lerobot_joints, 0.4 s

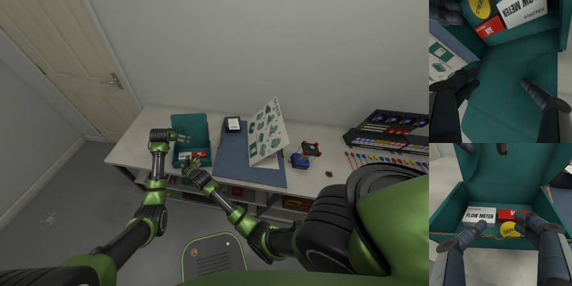R joints -33 -1 95 6 -31 95, 592 25 82, 88 -13 -47, -7 -99 14, 46, tips 0 -32 146, 12 31 147, -12 31 146. L joints -9 21 91 -5 -68 -105, 700 49 168, 34 -62 -71, 69 68 -26, 71, tips 0 44 146, 12 -44 147, -12 -44 147. Torso joints 644. Base. Head -12 52. Camera 104 -17 843, 60 -13 -79, -21 -98 0
{"right_j1.pos": -33.4, "right_j2.pos": -1.4, "right_j3.pos": 95.3, "right_j4.pos": 6.2, "right_j5.pos": -30.6, "right_j6.pos": 95.5, "right_grip.pos": 36, "right_thumb_x.pos": 0.0, "right_thumb_y.pos": -32.2, "right_thumb_z.pos": 145.6, "right_index_x.pos": 11.5, "right_index_y.pos": 30.7, "right_index_z.pos": 146.5, "right_middle_x.pos": -11.5, "right_middle_y.pos": 31.1, "right_middle_z.pos": 146.3, "left_j1.pos": -9.3, "left_j2.pos": 21.2, "left_j3.pos": 91.1, "left_j4.pos": -4.6, "left_j5.pos": -68.0, "left_j6.pos": -105.1, "left_grip.pos": 56, "left_thumb_x.pos": 0.0, "left_thumb_y.pos": 43.9, "left_thumb_z.pos": 145.6, "left_index_x.pos": 11.5, "left_index_y.pos": -44.1, "left_index_z.pos": 146.9, "left_middle_x.pos": -11.5, "left_middle_y.pos": -43.6, "left_middle_z.pos": 147.1, "t1.pos": 644.2, "forward.pos": 0.0, "left.pos": 0.0, "turn_left.pos": 0.0, "pan.pos": -11.9, "tilt.pos": 51.9}

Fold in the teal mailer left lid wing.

{"right_j1.pos": -28.2, "right_j2.pos": -1.0, "right_j3.pos": 102.7, "right_j4.pos": 14.4, "right_j5.pos": -41.9, "right_j6.pos": 94.3, "right_grip.pos": 41, "right_thumb_x.pos": 0.0, "right_thumb_y.pos": -37.1, "right_thumb_z.pos": 145.3, "right_index_x.pos": 11.5, "right_index_y.pos": 30.9, "right_index_z.pos": 146.8, "right_middle_x.pos": -11.5, "right_middle_y.pos": 30.7, "right_middle_z.pos": 146.1, "left_j1.pos": -1.0, "left_j2.pos": 17.0, "left_j3.pos": 100.0, "left_j4.pos": 2.0, "left_j5.pos": -77.5, "left_j6.pos": -112.6, "left_grip.pos": 59, "left_thumb_x.pos": 0.0, "left_thumb_y.pos": 46.6, "left_thumb_z.pos": 145.6, "left_index_x.pos": 11.5, "left_index_y.pos": -44.4, "left_index_z.pos": 146.9, "left_middle_x.pos": -11.5, "left_middle_y.pos": -44.0, "left_middle_z.pos": 147.1, "t1.pos": 644.0, "forward.pos": 0.1, "left.pos": 0.1, "turn_left.pos": 0.0, "pan.pos": -11.8, "tilt.pos": 52.0}
